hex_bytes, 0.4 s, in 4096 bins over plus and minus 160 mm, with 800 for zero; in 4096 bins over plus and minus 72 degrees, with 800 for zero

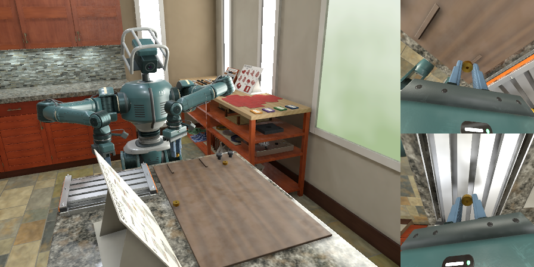R -393 518 1085, -1 100 0, 59 0 -81, 24. L -125 519 1230, 0 100 0, -60 0 -80, 24. Base. Camera 1524, -1 33 94, 100 3 0

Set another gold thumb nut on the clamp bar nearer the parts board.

4EA4667BE7EB808358FFF421A597AE8037F7690FDA800800800
